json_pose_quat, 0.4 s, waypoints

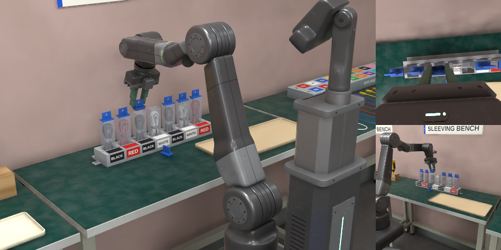R 661 -53 178, 34 1 -94, 1 -100 0, 31. Base. Camera -789 907 739, 73 -59 -35, -63 -77 -1
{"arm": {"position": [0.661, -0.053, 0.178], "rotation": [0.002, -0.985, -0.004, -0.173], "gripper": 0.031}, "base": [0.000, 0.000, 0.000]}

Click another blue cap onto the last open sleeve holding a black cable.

{"arm": {"position": [0.661, -0.053, 0.166], "gripper": 0.023}}
